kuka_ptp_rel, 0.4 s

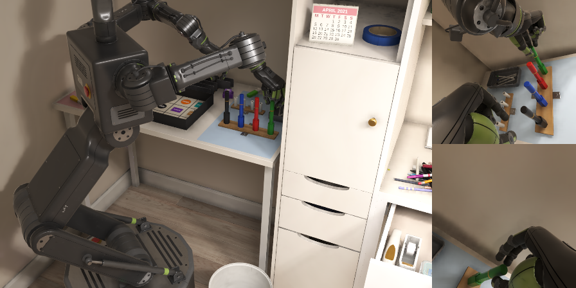R joints 106 15 -119 85 -103 89 -55, 560 -133 140, 0 0 -100, 54 -84 0, 22, tips 15 28 124, 24 65 125, 6 66 125, -10 40 64, -22 39 56. L joints 94 37 -89 123 61 -77 70, 438 52 193, -1 -1 -100, -94 34 0, 8, tips 15 -30 125, 15 -64 126, 6 -43 74, -10 -40 66, -22 -40 59. Torso joints 352. Base. Camera -402 -1419 1006, 41 73 -55, 87 -49 0

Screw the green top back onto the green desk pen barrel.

R: PTP_REL {A1 2.29, A2 15.89, A3 -1.42, A4 13.68, A5 -11.97, A6 -29.93, A7 -41.18}
R: GRIP(22.6)
R: SET_index({index_x -1.0, index_y -0.2, index_z 0.0})
R: SET_little({little_x 1.1, little_y -1.6, little_z 3.0})
L: PTP_REL {A1 -0.03, A2 0.00, A3 0.00, A4 -0.07, A5 0.01, A6 0.04, A7 -0.07}
L: GRIP(8.0)
